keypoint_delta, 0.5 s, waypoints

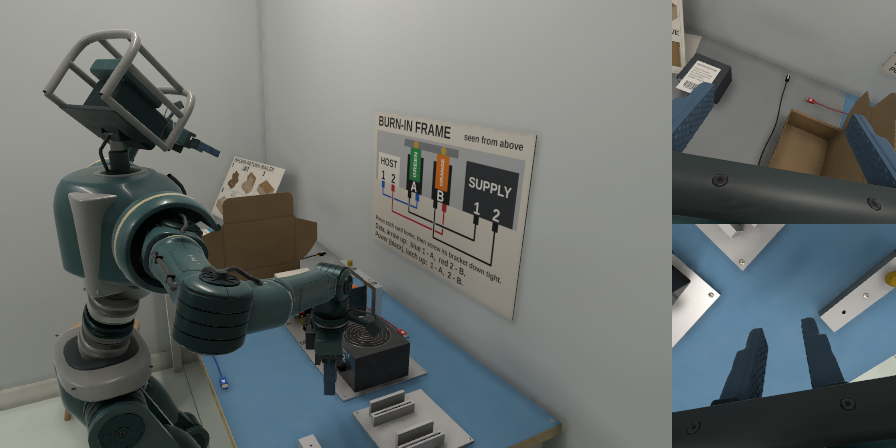R -9 564 766, -1 100 0, -7 0 -100, 30. L -400 240 1476, 68 51 52, 61 -1 -79, 110. Base. Camera 669, 0 31 95, 100 0 0

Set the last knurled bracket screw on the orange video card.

R489529394493501499506501499 L500500500 B500500500
